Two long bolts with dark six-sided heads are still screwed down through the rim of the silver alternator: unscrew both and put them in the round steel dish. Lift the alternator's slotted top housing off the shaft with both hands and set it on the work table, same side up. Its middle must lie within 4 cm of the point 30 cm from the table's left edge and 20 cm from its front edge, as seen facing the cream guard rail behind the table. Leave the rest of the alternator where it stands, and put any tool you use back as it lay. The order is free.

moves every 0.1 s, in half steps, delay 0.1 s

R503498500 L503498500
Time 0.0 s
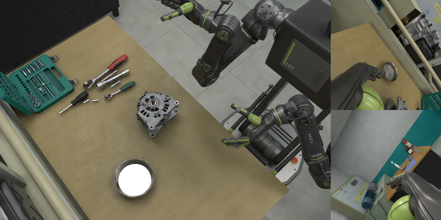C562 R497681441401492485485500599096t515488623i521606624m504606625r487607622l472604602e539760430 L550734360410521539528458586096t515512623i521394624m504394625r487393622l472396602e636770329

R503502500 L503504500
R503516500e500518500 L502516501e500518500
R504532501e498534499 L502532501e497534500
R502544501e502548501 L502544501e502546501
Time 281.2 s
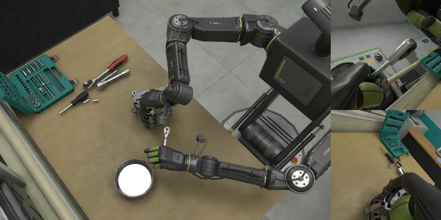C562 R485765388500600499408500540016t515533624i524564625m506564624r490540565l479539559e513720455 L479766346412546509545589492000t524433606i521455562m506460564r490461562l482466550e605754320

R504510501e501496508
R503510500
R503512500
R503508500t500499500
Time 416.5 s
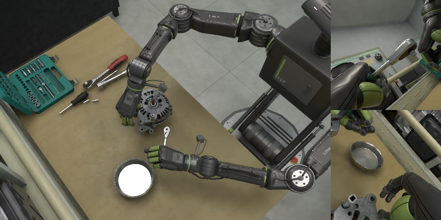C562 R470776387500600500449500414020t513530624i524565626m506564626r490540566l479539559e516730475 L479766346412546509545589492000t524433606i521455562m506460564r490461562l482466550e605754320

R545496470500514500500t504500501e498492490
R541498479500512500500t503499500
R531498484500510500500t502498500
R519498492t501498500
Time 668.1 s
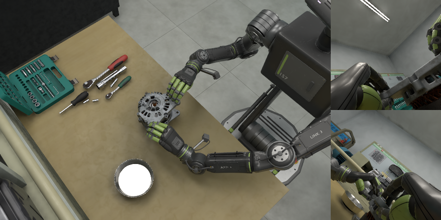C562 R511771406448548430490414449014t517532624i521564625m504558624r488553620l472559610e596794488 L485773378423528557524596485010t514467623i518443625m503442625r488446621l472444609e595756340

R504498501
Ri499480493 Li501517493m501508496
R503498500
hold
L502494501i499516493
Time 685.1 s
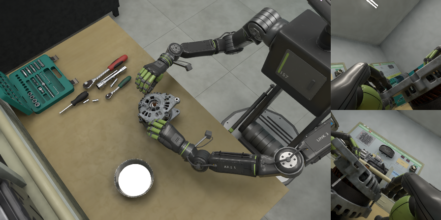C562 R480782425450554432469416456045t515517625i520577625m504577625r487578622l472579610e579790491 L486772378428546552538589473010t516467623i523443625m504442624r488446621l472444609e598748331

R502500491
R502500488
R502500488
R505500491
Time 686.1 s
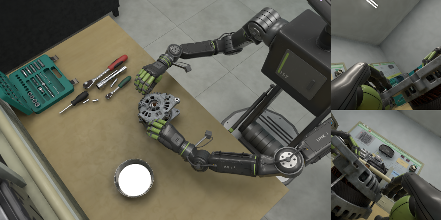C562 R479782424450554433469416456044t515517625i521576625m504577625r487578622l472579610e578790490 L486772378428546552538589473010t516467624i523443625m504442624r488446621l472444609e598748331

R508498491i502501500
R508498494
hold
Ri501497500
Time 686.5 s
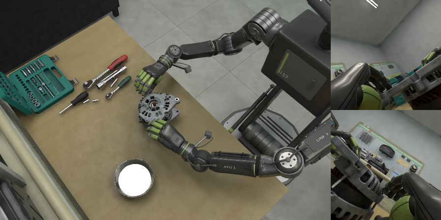C562 R479782422450554432469416456046t515517625i522579625m504577625r487578622l472579610e578790490 L486773378428546552538589473010t516467623i523443625m504442624r488446621l472444609e597748331

R506498499 Lt505466483i497517493
R498498499i500496500
R493496499
R494496508i500496500
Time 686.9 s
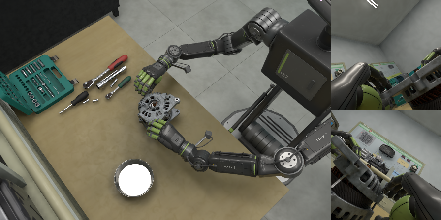C562 R478782422450554432469416455045t515517625i522577626m504577625r487578622l472579610e577790490 L486773378428546552538589473010t516467623i523443625m504442624r488446621l472444609e597748331

R497496516
R505496519i499501500
R513496519
R518498510
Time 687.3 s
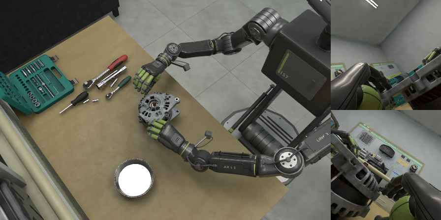C562 R479782426450554432469416455044t515517625i521576626m504577625r487578622l472579610e578790491 L486773378428546552538589473010t516467624i523443625m504442624r488446621l472444609e597748331

R517498501
R511498493
R506498489
R503498490
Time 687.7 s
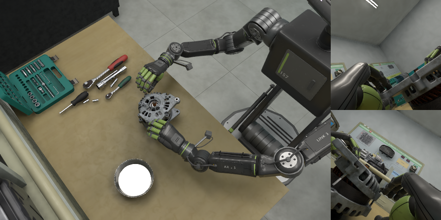C562 R480782426450554433469416455044t515517625i520575625m504577625r487578622l472579610e580790491 L486773378428546552538589473010t516467624i523443625m504442624r488446621l472444609e597748331

R502500491i501502500
R500500490
R500500490i502503500
R502498488i502504501 L503496503
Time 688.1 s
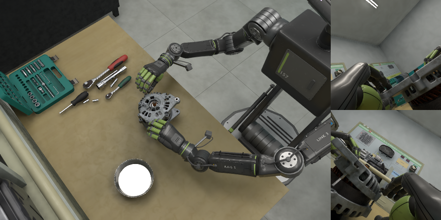C562 R480782425450554432469416456043t515517625i520574625m504577625r487578622l472579610e579790491 L486772378428546552538589473010t516467624i523443625m504442624r488446621l472444609e597748331

R500498487i502505501
R503498487
R504498488i502505501
R505498491
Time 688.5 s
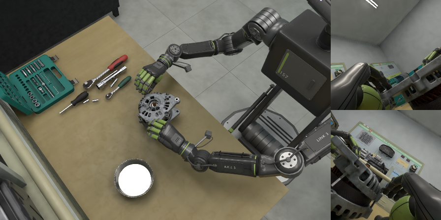C562 R479782424450554433469416456046t515517625i520579626m504577625r487578622l472579610e578790490 L486772378428546552538589473010t516467624i523443625m504442624r488446621l472444609e598748331

R505498491i503501500
Ri502498500
Ri501497499
R504496501i500495499
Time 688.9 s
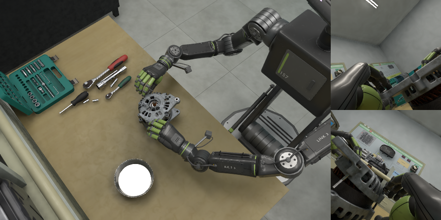C562 R479782422450554432469416455047t515517625i523582626m504577625r487578622l472579610e578790490 L486772378428546552538589473010t516467624i523443625m504442624r488446621l472444609e598748331

Ri499495499 L503496500
Ri499494500
Ri499494500
R499496502i499493500
R493494499 L504496501
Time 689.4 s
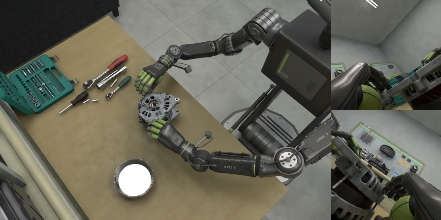C562 R479782422450554432469416455046t515517625i522580626m504577625r487578622l472579610e578790490 L486772378428546552538589473010t516467624i523443625m504442624r488446621l472444609e597748331

R492488501501502498500i500493499e484488513
R494480501505504497500i500496499
R496472502512508492500i500501500 L503498503
R497470500516512487500i500504501
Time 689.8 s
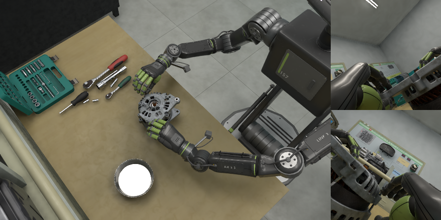C562 R477780422450558435466418453043t515517625i521572625m504577625r487578622l472579610e574785497 L486772378428546552538589473010t516467624i523443625m504442624r488446621l472444609e597748331

R501466496516512487500e459430572
R504466493516510487500i500502500
R502464491518512481500
R499462492524520473500
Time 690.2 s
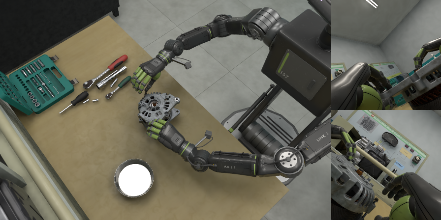C562 R477775422453571448454430446045t515517625i521576626m504576625r487578622l472579610e566776505 L486772378428546552538589473010t516467623i523443625m504442624r488446621l472444609e597748331

R499464492528530466500
R501470493527536460500
R502478491525538456500
R505484491524538455500
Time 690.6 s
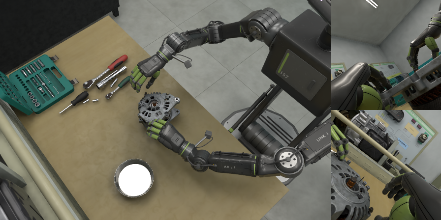C562 R477770421465590473426456448045t515517625i521577625m504576625r487578622l472579610e551776494 L486772378428546552538589473010t516467623i523443625m504442624r488446621l472444609e597748331

R505486491525540456500
R505488491527540455500
R504488493523534459500
R505490497515520476500
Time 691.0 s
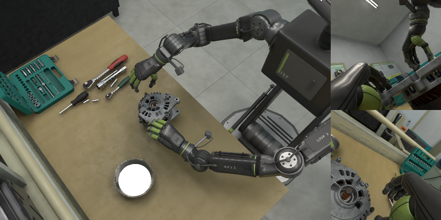C562 R478768420493600497405492469045t515517625i521577625m504576625r487578622l472579610e533766481 L486773378428546552538589473010t516467623i523443625m504442624r488446621l472444609e597748331

hold
Lt506466483i497518493
hold
hold
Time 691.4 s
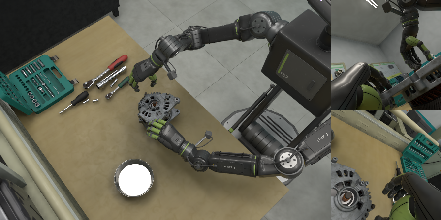C562 R479767420499600502403500474045t515517625i521577625m504576625r487578622l472579610e531765479 L486772378428546552538589473010t516467624i522443625m504442624r488446621l472444609e598748331

Rt500496500i499505501m500495498r500498500
Rt500487501i497515501m501482487r500485494l501495500
Rt500478500i495523500m502471468r501470477l505473490
Rt500476498i495522497m502476460r503466454l507460468
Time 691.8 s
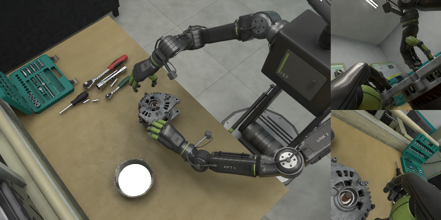C562 R479767420499600502403500474055t514504626i518592627m504556610r487560613l474569608e531765479 L486773378428546552538589473010t516467624i522443625m504442624r488446621l472444609e597748331

Rt501484497i497513497m502487469r502481456l504469454
Rm501496484r501494474l501489465
Rm500498493l501499485
Ri500503499m500500495r500500498l501500497
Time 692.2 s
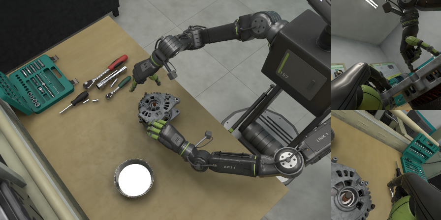C562 R479767420499600502403500474070t515489623i515603625m506543578r490540570l478538563e531765479 L486773378428546552538589473010t516467624i522443625m504442624r488446621l472444609e597748331

Rt500499500r500501497l500501497
Rt500506502i500496501m500500498r500500496l500501496
Rt500518502i500488502
Ri500488501
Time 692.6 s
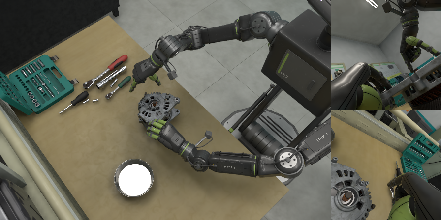C562 R479767420499600502403500474061t515495625i515599626m506544574r490540566l479539560e531765479 L486773378428546552538589473010t516467624i522443625m504442624r488446621l472444609e597748331

Ri500488500
Rt500509499i500490499
Rt500511500i500489500
Rt500512500i500488500
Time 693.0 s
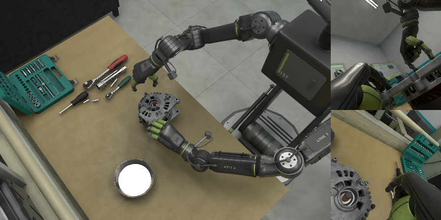C562 R479767420499600502403500474037t515511624i515584625m506543574r490540566l479539559e531765479 L486773378428546552538589473010t516467624i522443625m504442624r488446621l472444609e597748331

Rt500511500i500488500
Rt500509500i500488500
Rt500508500i500490500
Rt500507500i500495500
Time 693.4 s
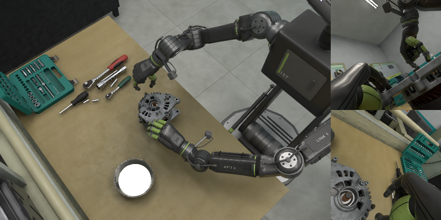C562 R479767420499600502403500474018t515523625i515569626m506543574r490540566l479539559e531765479 L486773378428546552538589473010t516467624i522443625m504442624r488446621l472444609e597748331

Rt500504500i500496500
Rt500501499i500497499
Rt500510497i501488497m500500498r500500498l500500499
Rt500503499i500497499m500501500r500501500l501500500
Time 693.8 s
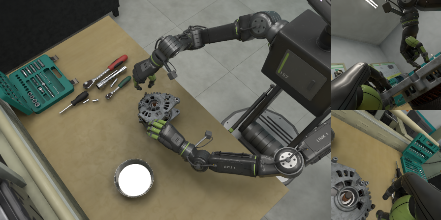C562 R479767420499600502403500474009t515529624i516563624m506543574r490540566l479539559e531765479 L486773378428546552538589473010t516467624i522443625m504442624r488446621l472444609e597748331

Rt501509498i501492498m500500498r500501499l500500499
Rt500496502i499506502m500500501r500500501l500500501
hold
hold
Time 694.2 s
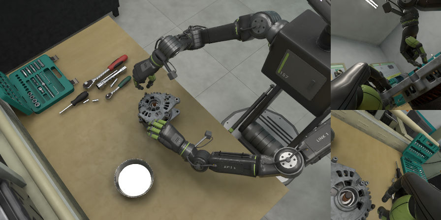C562 R479767420499600502403500474008t515531624i516563625m506544574r490540566l478539559e531765479 L486773378428546552538589473010t516467624i522443625m504442624r488446621l472444609e597748331

R503502500
R504506498
R504508498
R504508498
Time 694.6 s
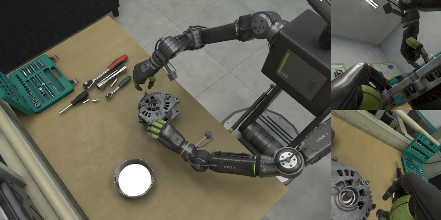C562 R479769420500600502403500474011t515529625i515565626m506544574r490540566l478539560e532765479 L486773378428546552538589473010t516467624i522443625m504442624r488446621l472444609e597748331

R504508498
R504506498
R504506498
R504508498
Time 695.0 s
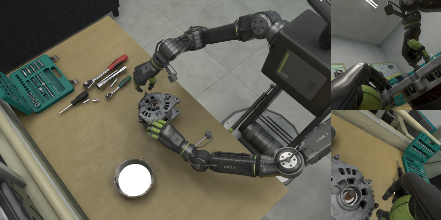C562 R479771420499600502403500474011t515528625i515565626m506544574r490540566l478539560e533766480 L486773378428546552538589473010t516467624i522443625m504442624r488446621l472444609e597748331

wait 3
Lt505466483i498519492m500506499
hold
R502496501
hold
hold
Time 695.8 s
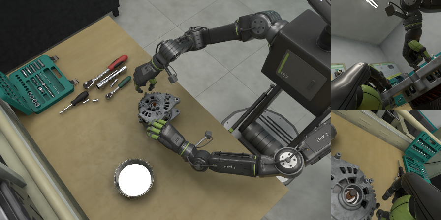C562 R479772420499600502403500474011t515528625i515565626m506544574r490540566l478539560e533767480 L486772378428546552538589473010t516467624i523443625m504442625r488446621l472444609e598748331

hold
R504504498
R503512497
R503514497
R503512500
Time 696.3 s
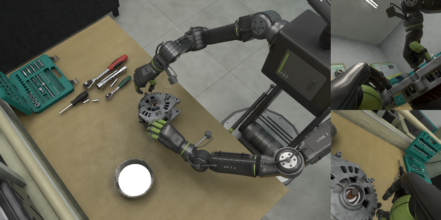C562 R479774419499600502403500474011t515528625i515565626m506544574r490540566l478539560e534768480 L486772378428546552538589473010t516467624i523443625m504442625r488446621l472444609e598748331

R503510500
R503512500
hold
Rt501499500
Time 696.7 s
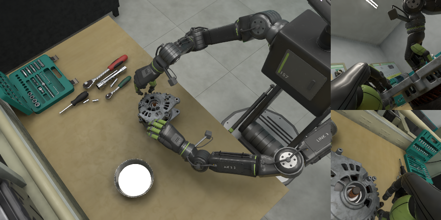C562 R479776419499600502403500474010t514529625i515565626m506544574r490540566l478539560e535768481 L486772378428546552538589473010t516467624i523443625m504442625r488446621l472444609e597748331

hold
hold
R503500500500492500500t501505500i500494500
R501498498500486500500
R501498498500490500500t502505500i501494500
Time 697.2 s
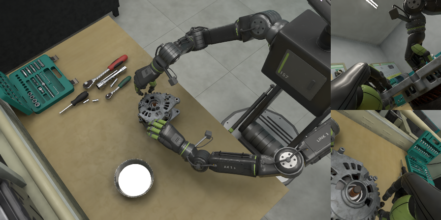C562 R479776419500600502405500469006t513531624i515561626m506544574r490540566l478539560e535768481 L486772378428546552538589473010t516467624i523443625m504442625r488446621l472444609e598748331

Rt502505500i501494500
Rt502505500i501494500
Rt502506500i500499499
Rt502503500i500497499
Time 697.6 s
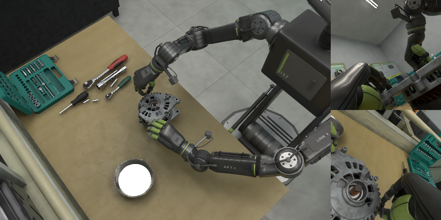C562 R479776419500600502406500467001t513535625i516558627m506544574r490540566l478539560e535768482 L486772378428546552538589473010t516467624i523443625m504442625r488446621l472444609e598748331

Rt502508498i501489497m500500499r500500499l501500499
Rt503514495i503483494m500500497r500500497l501500497
Rt504518493i504479492
Rm500500497r500500497l501500497 Li497519491m501507497
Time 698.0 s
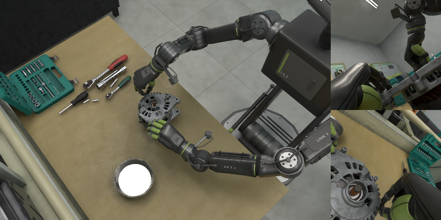C562 R479776419499600502405500467000t513537624i518555626m506544572r490540564l479539557e535768482 L486772378428546552538589473010t516467624i523443625m504442625r488446621l472444609e598748331

Rm500500497r500500497l501500497
Rm500500497
Rt506511496m500500497r500500497l500500498 L505498504502502504500t504465482i491521490m500506498
Rm500500497l500500498 L507500504506502508500
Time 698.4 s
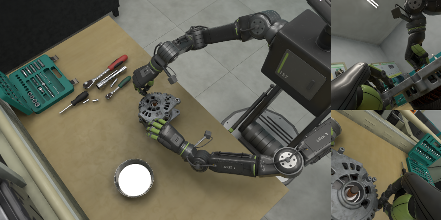C562 R478776420499600502405500468000t512549620i522550625m506544568r490540560l479539554e535768482 L486772378428545553537590475010t517467624i528443625m505442625r488446621l472444609e597749332

Rm500500497r500501497 L507500504510500510500
Rm500500497l500501498 L506500499510500510500t507466483i496520491m500507497
Rm500500497r500501498 L504500498508500512500
Rm500501498r500501498 L504500498508500512500i499519492m500509496
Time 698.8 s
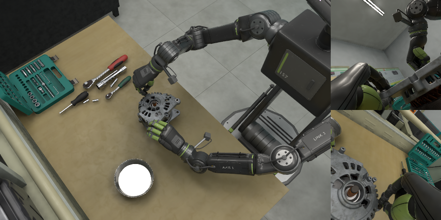C562 R478776420499600502405500468000t512549620i522550625m506544564r490541558l479540552e535768482 L486773378425535556529594481010t514466623i516442625m504441625r488446621l472444609e597753337

Rl500501499 Li504516494
Rm500501499r499501499
Rr499502499l500501500 Lt508468484i503518492m501510495
Rl500501500 Li500520491
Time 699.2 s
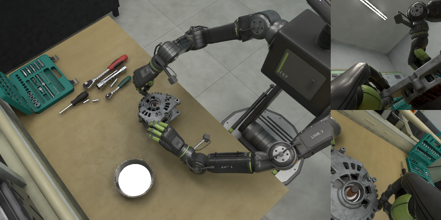C562 R478776420499600502405500468000t512549620i522550625m506545563r490542556l478541551e535768482 L486773378424531557526595483010t516465623i520442625m504440626r488446621l472444609e596754339

R510500498
R507500498t504498501i497492496m500499503r500499502l500500501 Li502519492
R504496501t503488503i495504499m500498507r500499503l500499503
R504492501t504481505i495513501m500499507r500498508l501498507
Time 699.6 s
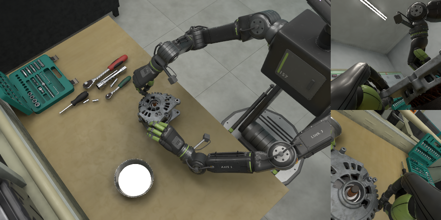C562 R478776419499600502405500467000t510548620i519551624m506544566r490542558l478541552e535768482 L486773378424531556526595483010t516465623i520442625m505440625r488446621l472444609e596754339

R504488501500496500500i497514501m500500506r500499505l501499504
R506490499500480500500t505486503i498510501m500500506 L506496502
R506494499500466500500t503491501m500499503r500500502l500500502 L506496502
R504496501500474500500t500497500i499501500m500500502
